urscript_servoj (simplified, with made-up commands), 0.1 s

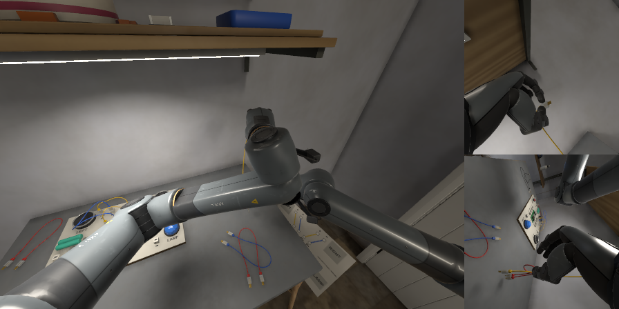R joints 20 66 -29 136 82 -42 -60, 485 -67 1031, 56 30 -77, -26 95 18, 29, tips 17 24 123, 26 70 125, 6 70 124, -13 40 66. L joints 61 14 -53 114 -14 -103 64, 548 -80 1253, 67 0 -74, -74 0 -67, 1, tips 17 -32 108, 25 -54 109, 6 -45 65, -13 -42 58. Torso joints 702. Base. Head 0 36. Camera 138 0 1473, 81 0 -59, 0 -100 0
right: servoj([0.3561, 1.1489, -0.5048, 2.3780, 1.4363, -0.7296, -1.0485])
right: rq_move(178)
right: set_thumb([0.017, 0.024, 0.123])
right: set_index([0.026, 0.070, 0.125])
right: set_middle([0.006, 0.070, 0.124])
right: set_ring([-0.013, 0.040, 0.066])
left: servoj([1.0708, 0.2500, -0.9276, 1.9983, -0.2520, -1.7909, 1.1256])
left: rq_move(253)
left: set_thumb([0.017, -0.032, 0.108])
left: set_index([0.025, -0.054, 0.109])
left: set_middle([0.006, -0.045, 0.065])
left: set_ring([-0.013, -0.042, 0.058])
set_torso([0.702])
set_base([0.000, 0.000, 0.0000])
set_head([0.0017, 0.6287])

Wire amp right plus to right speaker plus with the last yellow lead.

right: servoj([0.3731, 1.1213, -0.5351, 2.3458, 1.4199, -0.7291, -1.0598])
right: rq_move(177)
right: set_index([0.026, 0.069, 0.125])
right: set_ring([-0.013, 0.040, 0.067])
left: rq_move(255)
left: set_thumb([0.018, -0.037, 0.106])
left: set_index([0.025, -0.050, 0.106])
set_base([0.000, 0.000, 0.0002])
